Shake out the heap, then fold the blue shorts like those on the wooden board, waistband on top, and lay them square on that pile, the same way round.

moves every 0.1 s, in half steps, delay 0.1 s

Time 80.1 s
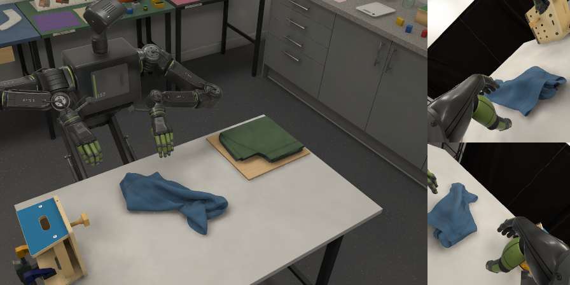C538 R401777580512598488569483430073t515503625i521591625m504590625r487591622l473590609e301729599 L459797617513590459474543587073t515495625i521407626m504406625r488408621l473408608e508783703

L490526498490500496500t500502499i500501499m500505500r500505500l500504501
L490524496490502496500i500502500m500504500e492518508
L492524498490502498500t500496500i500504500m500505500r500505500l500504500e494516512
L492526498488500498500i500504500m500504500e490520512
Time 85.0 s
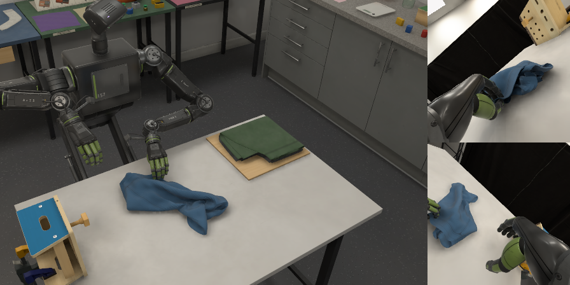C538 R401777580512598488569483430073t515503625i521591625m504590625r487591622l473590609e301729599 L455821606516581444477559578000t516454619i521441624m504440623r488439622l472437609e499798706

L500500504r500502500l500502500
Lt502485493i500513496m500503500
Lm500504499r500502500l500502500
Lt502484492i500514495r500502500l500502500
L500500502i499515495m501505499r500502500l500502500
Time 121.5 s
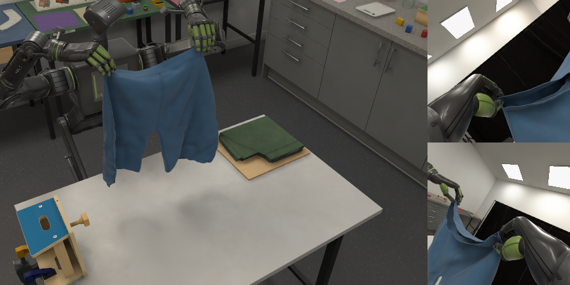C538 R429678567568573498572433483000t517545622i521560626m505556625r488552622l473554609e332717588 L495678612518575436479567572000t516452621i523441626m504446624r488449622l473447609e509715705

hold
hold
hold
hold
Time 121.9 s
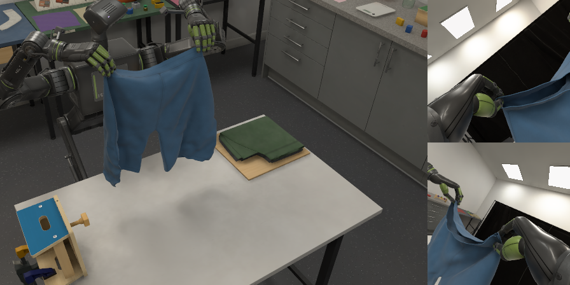C538 R429678567568573498572433483000t517545622i521560626m505556625r488552622l473554609e332717588 L495678612518575436479567572000t516452621i523441626m504446624r488449622l473447609e509715705

hold
hold
hold
hold
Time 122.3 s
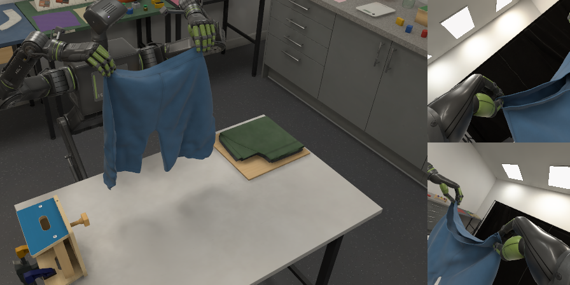C538 R429678567568573498572433483000t517545622i521560626m505556625r488552622l473554609e332717588 L495678612518575436479567572000t516452621i523441626m504446624r488449622l473447609e509715705

hold
hold
hold
hold
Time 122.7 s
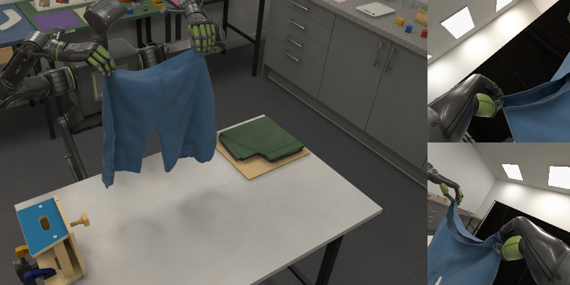C538 R429678567568573498572433483000t517545622i521560626m505556625r488552622l473554609e332717588 L495678612518575436479567572000t516452621i523441626m504446624r488449622l473447609e509715705

hold
hold
hold
hold
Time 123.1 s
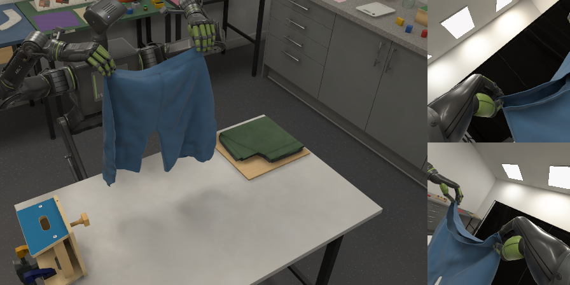C538 R429678567568573498572433483000t517545622i521560626m505556625r488552622l473554609e332717588 L495678612518575436479567572000t516452621i523441626m504446624r488449622l473447609e509715705

hold
hold
hold
hold
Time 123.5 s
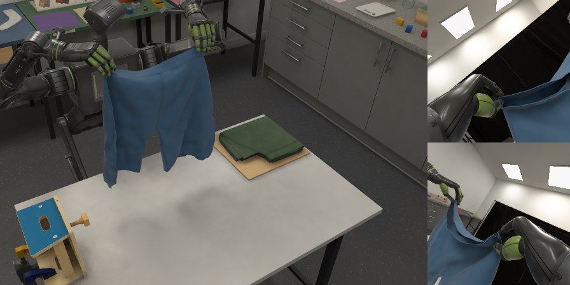C538 R429678567568573498572433483000t517545622i521560626m505556625r488552622l473554609e332717588 L495678612518575436479567572000t516452621i523441626m504446624r488449622l473447609e509715705

hold
hold
hold
hold
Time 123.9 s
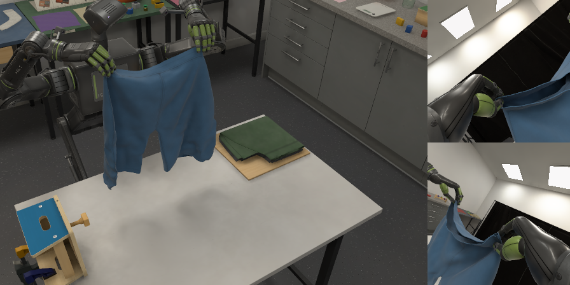C538 R429678567568573498572433483000t517545622i521560626m505556625r488552622l473554609e332717588 L495678612518575436479567572000t516452621i523441626m504446624r488449622l473447609e509715705

hold
hold
hold
hold
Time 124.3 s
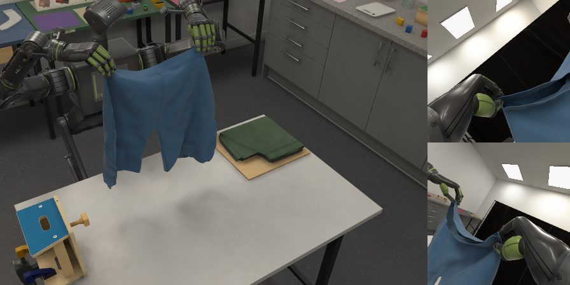C538 R429678567568573498572433483000t517545622i521560626m505556625r488552622l473554609e332717588 L495678612518575436479567572000t516452621i523441626m504446624r488449622l473447609e509715705

hold
R488454506 L498452514
R480434509504500502500e523454517 L501432522502500502500
R492540502518498513500e490506500 L504540510518500511500
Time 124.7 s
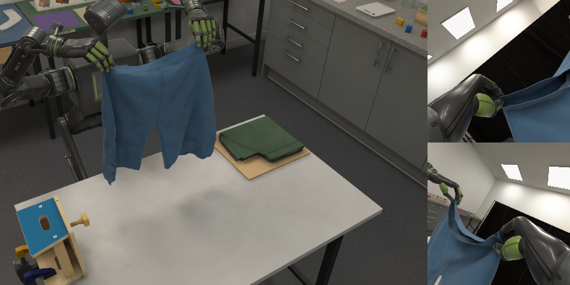C538 R427672567568573499572433482000t517545622i521560626m505556625r488552622l473554609e333715589 L495672614518575436479566572000t516452621i523441626m504446624r488449622l473447609e508713704

R504640492527500519500e461562481 L508642496529500519500
R498526502496500498500e480522495 L498526502498500498500e512518516
R483370525465500475500e513456518 L485370522465500475500e482460511
R489462520492500494500m500494497e502486504 L489460520492500494500e496488504
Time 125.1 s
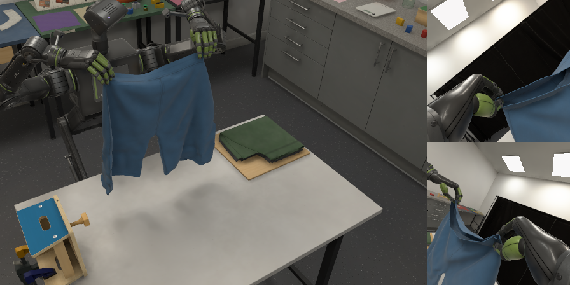C538 R427684566564576504575438478000t517545622i521559626m505556624r488552622l473554609e330718589 L496684613514580442476560577000t516452621i523441626m504446624r488449622l473447609e509716706

R508620492531500521500e485546482 L506618494529500521500e520542497
R508534488508500506500e500514494 L508532488506500504500e506514498
R492382510469500481500e520454515 L492380510469500479500e480462501
R490466514492500496500e504486504 L492462514494500496500e494488500
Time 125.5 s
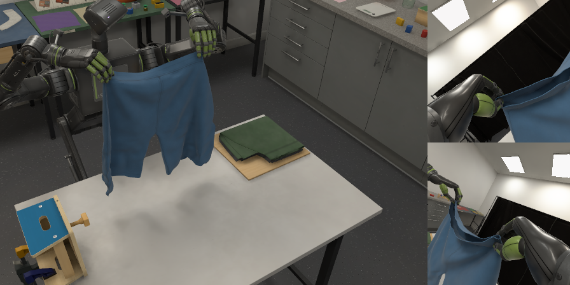C538 R427678567567574501573434481000t517545622i521559626m504555624r488552622l473554609e330718589 L495679614517577438478564573000t516452621i523441626m504446624r488449622l473447609e510716706

R506618494531500521500e482546485 L506616496531500521500e518540497
R504532492508500504500e498514494 L506530494506500504500e506514500
R487366518467500477500e521450517 L489366516465500477500e480458503
R473390541473500483500 L473388541473500483500
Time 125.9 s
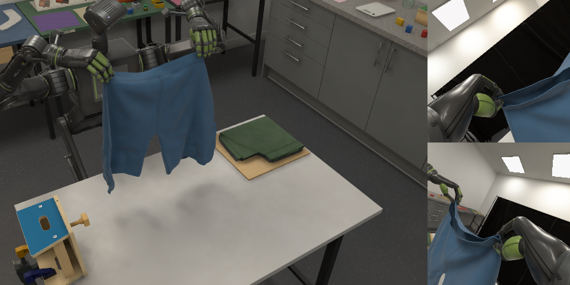C538 R426678567567574501573434481000t517545622i521559626m504555624r488552622l473554609e330718589 L495678614517576438478564573000t516452621i523441626m504446624r488449622l473447609e509716706

R475508539500500502500 L475506541502500500500
R485554524510500508500 L485552526510500506500
R487538520 L487536520
R483514525 L483514525
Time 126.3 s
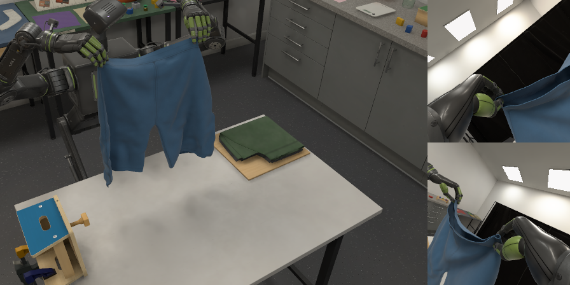C538 R422676575568573498572433483000t517545622i521559626m504555624r488552622l473554609e327716590 L490676622519574436479567571000t516452621i523441626m504446624r488449622l473447609e509713709

R479500531 L479502531
R479496531 L479496531
R483496525 L485496524
R492498512 L492496514
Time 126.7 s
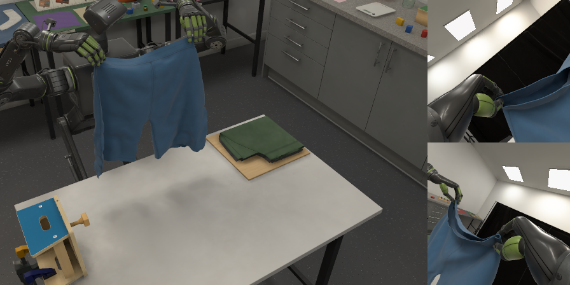C538 R418677579568573498572433483000t517545622i521559626m504555624r488552622l473554609e322718591 L487677626519574436479567571000t516452621i523441626m504446624r488449622l473447609e510714712

R498498504
hold
hold
hold
